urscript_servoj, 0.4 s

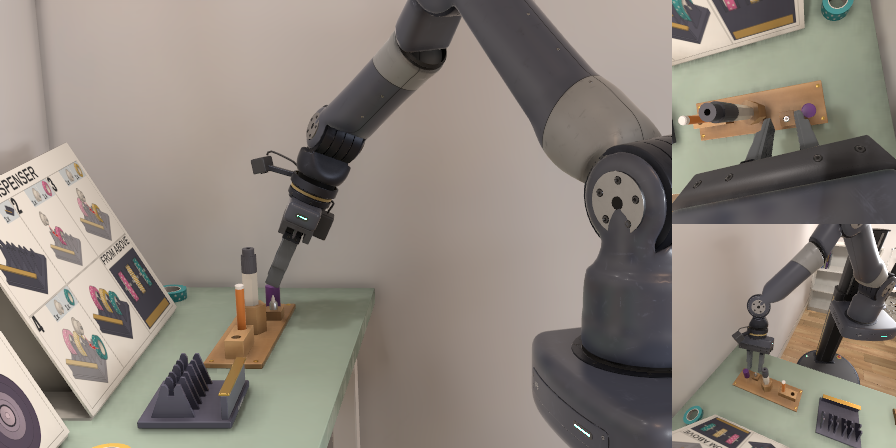R joints 65 56 69 30 42 -71, 383 -515 75, 42 -10 -90, -24 -97 0, 31. Torso joints 535. Camera 614 1040 523, -20 -95 -23, -98 21 -4
servoj([1.1328, 0.9838, 1.2057, 0.5214, 0.7320, -1.2479])
rq_move(183)
set_torso([0.535])

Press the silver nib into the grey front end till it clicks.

servoj([1.1256, 1.0315, 1.1902, 0.5378, 0.7022, -1.2643])
rq_move(199)
